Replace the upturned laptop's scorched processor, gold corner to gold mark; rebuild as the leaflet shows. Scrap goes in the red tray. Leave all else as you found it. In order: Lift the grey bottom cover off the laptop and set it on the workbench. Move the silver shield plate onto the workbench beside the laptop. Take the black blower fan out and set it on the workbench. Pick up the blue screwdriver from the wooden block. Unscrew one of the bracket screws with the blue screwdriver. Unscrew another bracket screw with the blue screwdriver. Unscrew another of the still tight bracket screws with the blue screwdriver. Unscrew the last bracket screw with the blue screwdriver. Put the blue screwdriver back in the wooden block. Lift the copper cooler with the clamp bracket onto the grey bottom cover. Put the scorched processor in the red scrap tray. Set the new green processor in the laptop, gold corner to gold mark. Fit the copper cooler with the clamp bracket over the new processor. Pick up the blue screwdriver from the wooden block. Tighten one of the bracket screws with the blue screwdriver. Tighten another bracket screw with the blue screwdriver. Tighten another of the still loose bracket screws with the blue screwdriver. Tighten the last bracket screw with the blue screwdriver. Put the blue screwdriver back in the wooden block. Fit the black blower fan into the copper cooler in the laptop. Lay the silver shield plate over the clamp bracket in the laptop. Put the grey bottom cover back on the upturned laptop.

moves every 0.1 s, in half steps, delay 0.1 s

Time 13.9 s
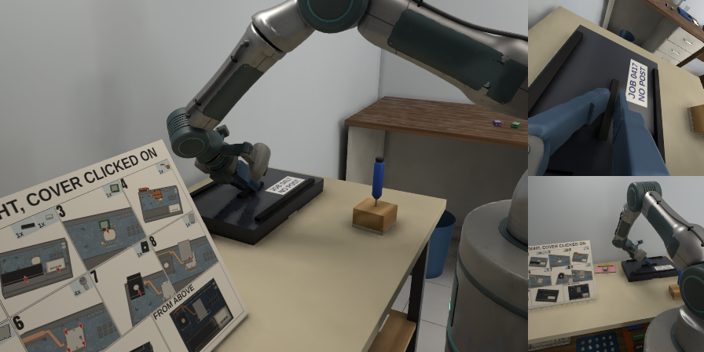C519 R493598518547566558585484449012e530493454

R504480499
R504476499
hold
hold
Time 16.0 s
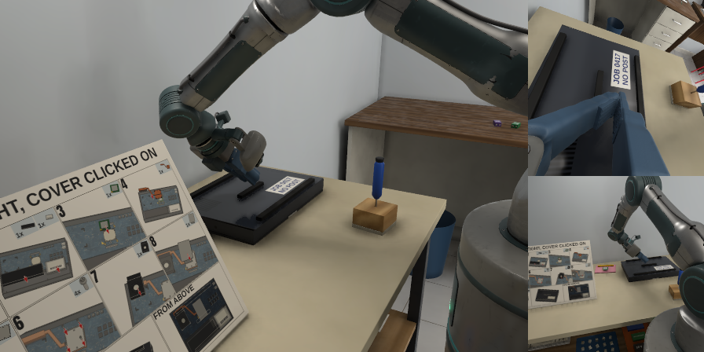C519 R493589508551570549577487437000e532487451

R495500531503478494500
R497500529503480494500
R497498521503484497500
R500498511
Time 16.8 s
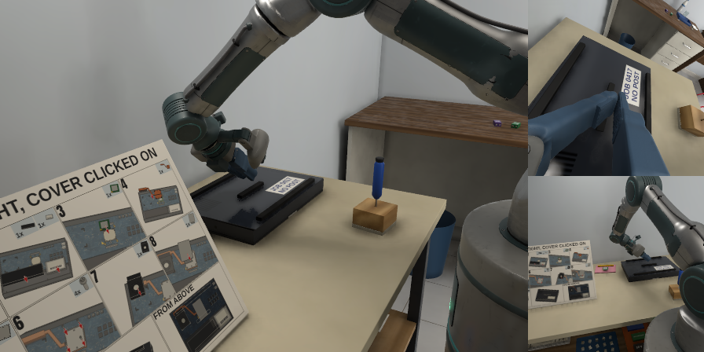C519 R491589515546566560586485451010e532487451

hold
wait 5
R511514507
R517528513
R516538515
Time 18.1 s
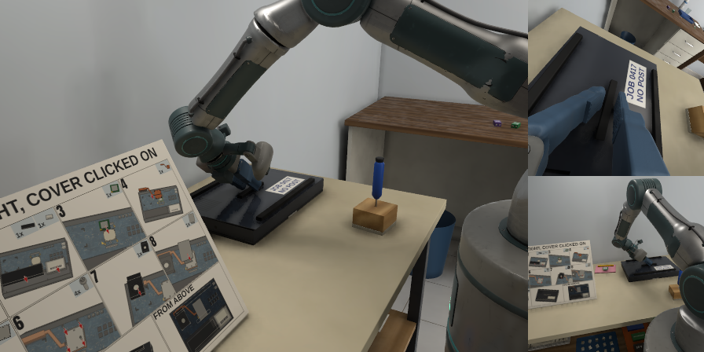C519 R494597517546566560586484451019e531491453

hold
hold
R503500501
R503502501
R503504501
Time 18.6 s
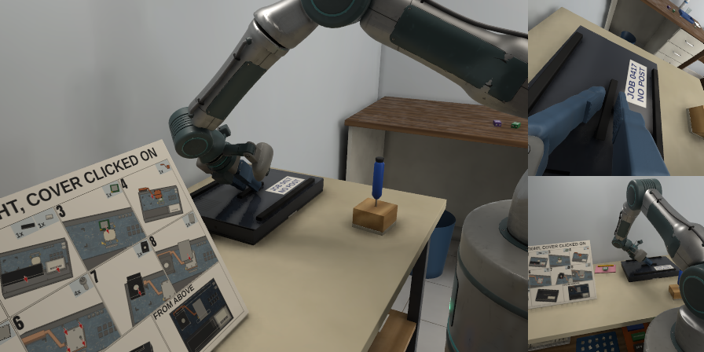C519 R494597517546566560586484451019e531491453

R502504499
R502498499
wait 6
R502496499500500500481
hold
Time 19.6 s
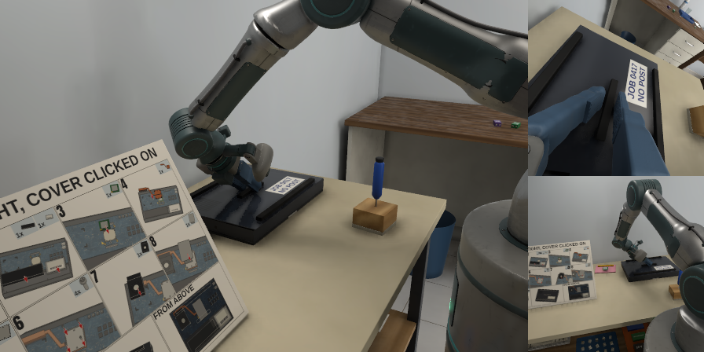C519 R494598517546566560586484451019e531491453

hold
hold
R503498501
hold
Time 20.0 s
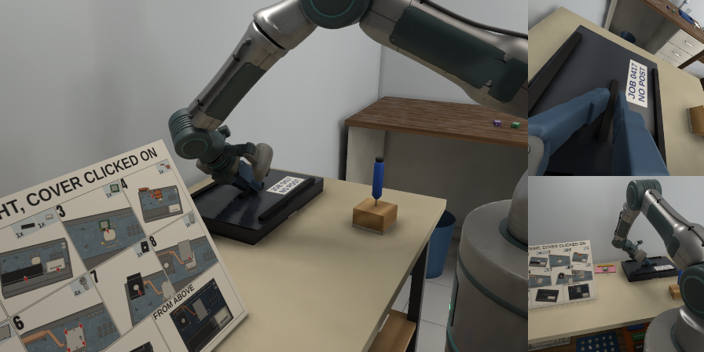C519 R494598517546566560586484451012e531492453

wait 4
R502494499
R502488499
R502480499
R503476501
R503482501
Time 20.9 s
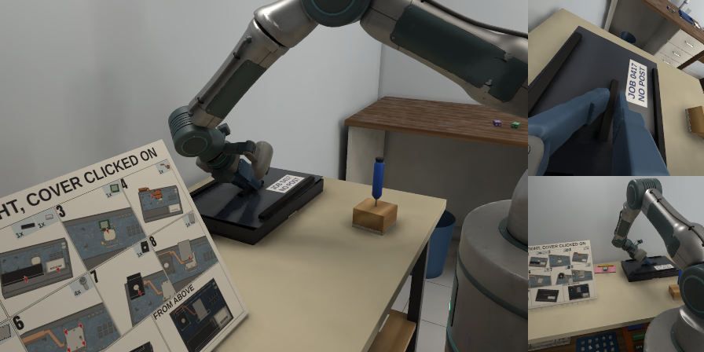C519 R494596517546566560586484451012e531490453

R502490499
hold
hold
hold
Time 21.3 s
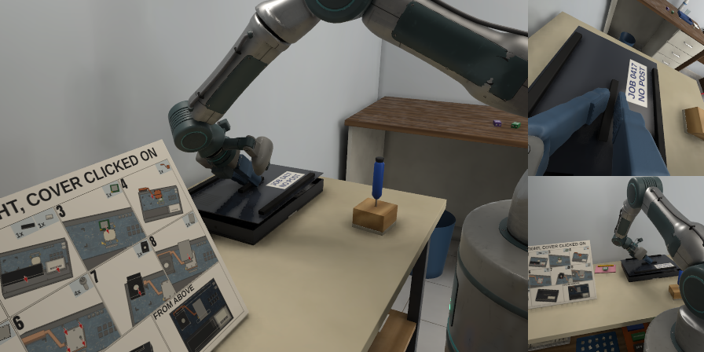C519 R494594517546566560586484451012e532489453

R503468501
R504440499
R504420486499506503500
R508426469498514505500
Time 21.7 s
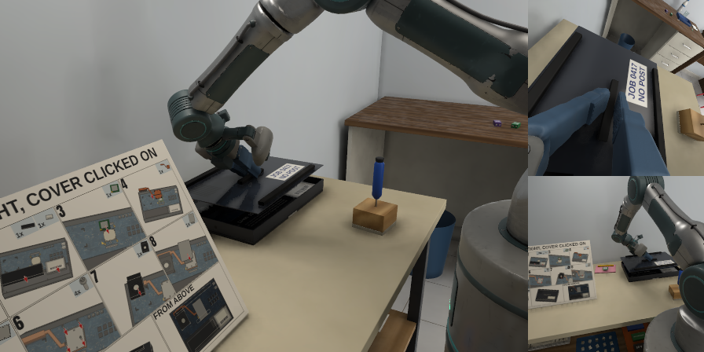C519 R494587517546566559586485451012e533486452

R510448452495524508500
R514476436493532509500
R517494425494536510500
R517500421494538510500
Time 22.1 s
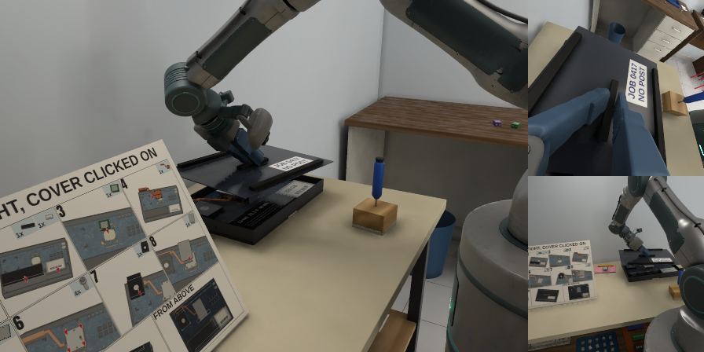C519 R496579507551571549577487437012e537479449

R520498422494540509500
R518498422493540508500
R519500423494540505500
R522500422494540506500
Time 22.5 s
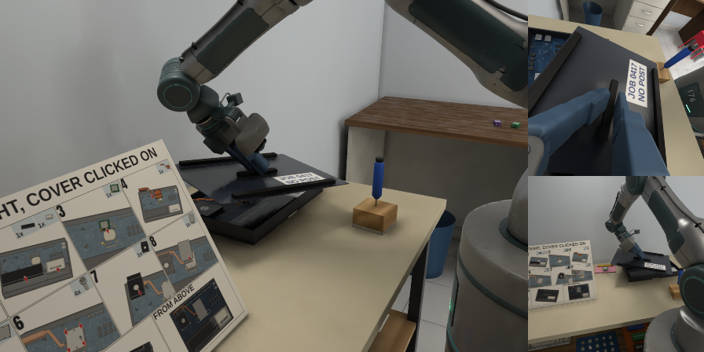C519 R499579491557576532559489420012e537478447

R524500424495540503500
R527498425495542504500
R529498426494542501500
R532496427496542500500
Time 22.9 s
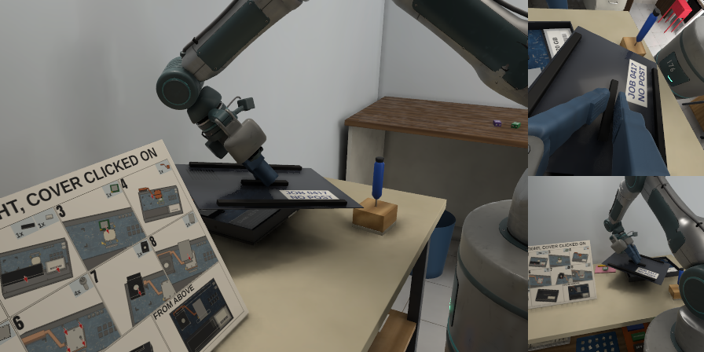C519 R503579476561578513534488407012e539476445

R534498428496540498500
R537498430497540497500
R539498432495540494500
R542496434495540495500
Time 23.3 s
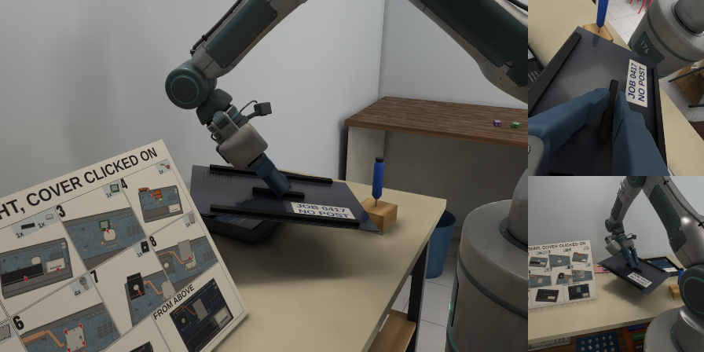C519 R510579462563577494508486401012e541472444

R543496434495540493500
R545496434497540492500
R547498434496540490500
R547496435496540488500
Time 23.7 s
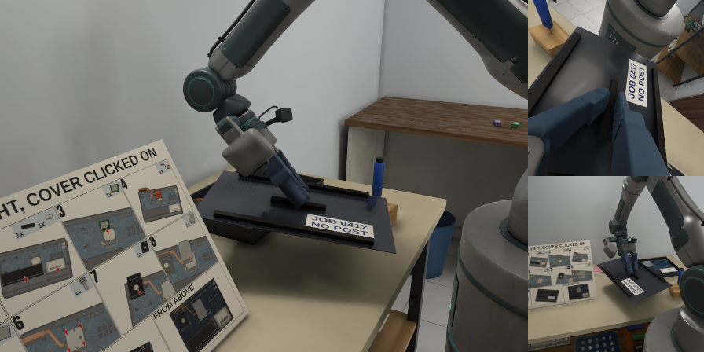C519 R518579449563574475480484403012e545468444

R547496438495538486500
R542500443496536486500
R533512454496530489500
R526524466498520492500
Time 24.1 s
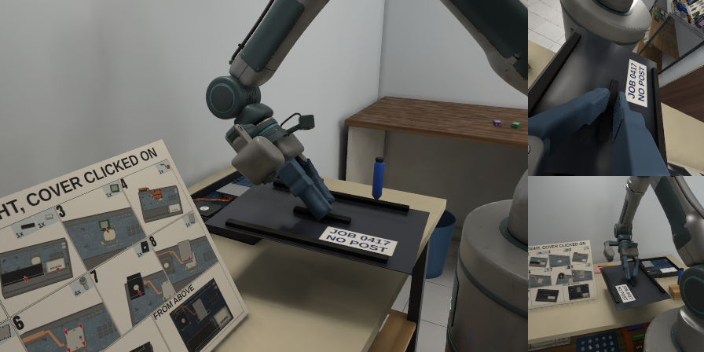C519 R526579437560568457455484412012e548465444

R515538482499510496500
R507548491
R504556499
R504556499
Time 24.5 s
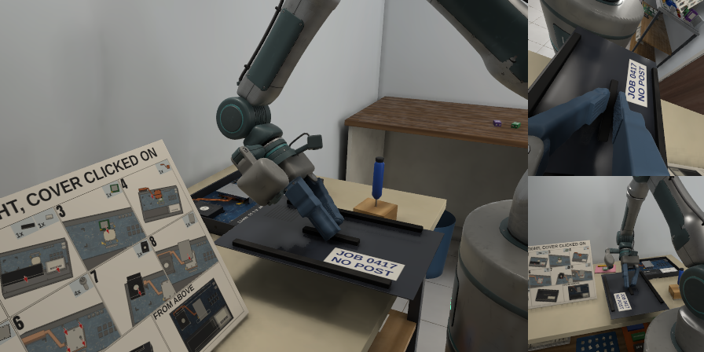C519 R529588433559566453449484415012e545468445

R502556499
R502554499
R503552501
R503546501
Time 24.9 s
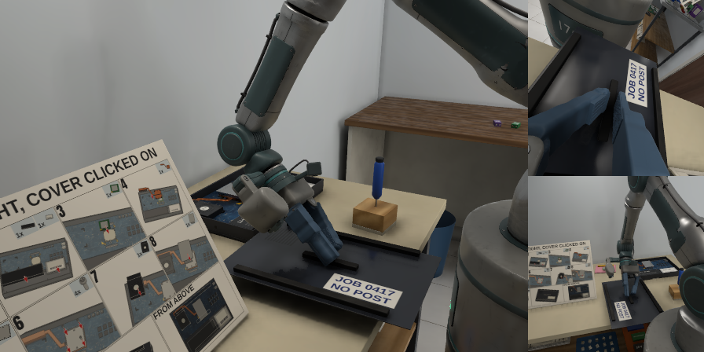C519 R529600433559566453449484415012e539476447

R503528501
hold
hold
hold
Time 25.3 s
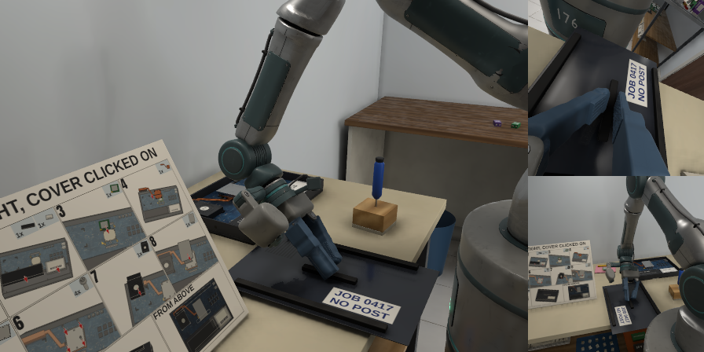C519 R529605433559566453449484415012e536480449

hold
R502500499
R502502499
R502506499
R503506501
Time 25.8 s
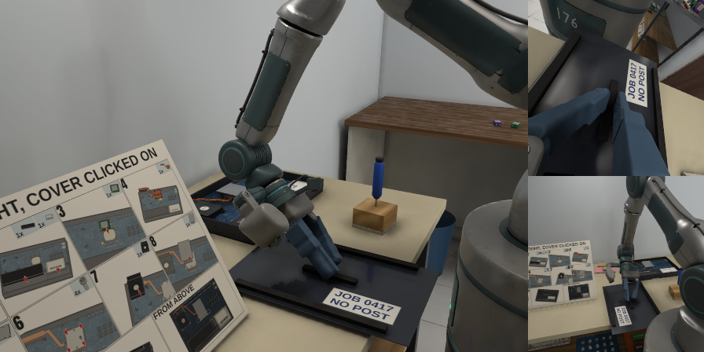C519 R529605433559566453449484415012e536480449

R503506501
R503496501
hold
hold
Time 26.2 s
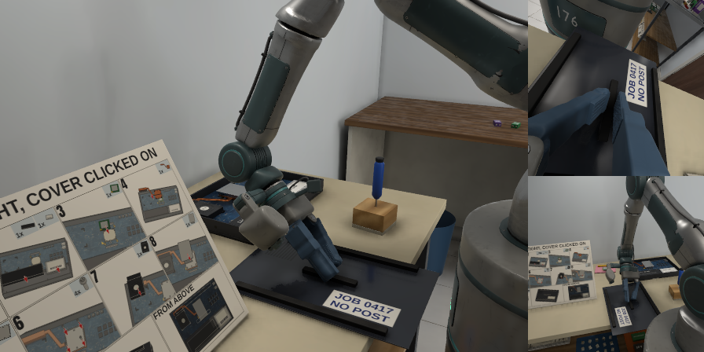C519 R529606433559566453449484415012e535481449

R502498499
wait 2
R502498499500500500510
R503498501500500500507
hold
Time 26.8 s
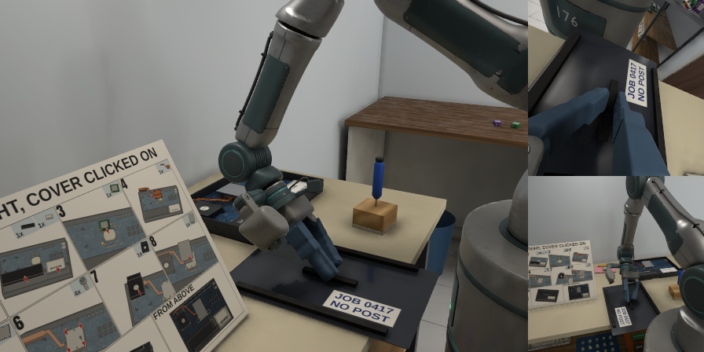C519 R529606433559566453449485415020e535481449

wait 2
R502496499
R499496498
hold
R501496497
